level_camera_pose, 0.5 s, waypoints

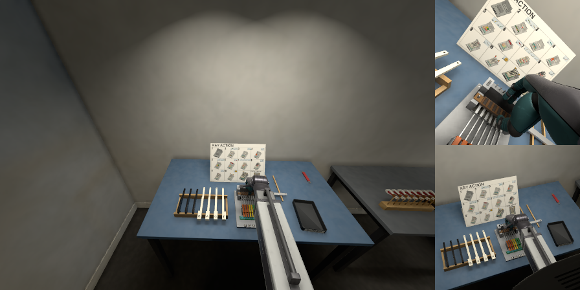R 203 772 624, 0 100 0, 3 0 100, 34, tips 15 23 122, 24 72 123, 6 72 123, -8 31 78, -18 32 70. Base. Camera 872, 0 56 83, 100 0 0
R551693406500600500503500600034t500500500i500500500m500500500r500500500l500500500 B500500500

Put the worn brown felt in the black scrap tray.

R551700406500600500503500600034t500501500m500500499l501500500
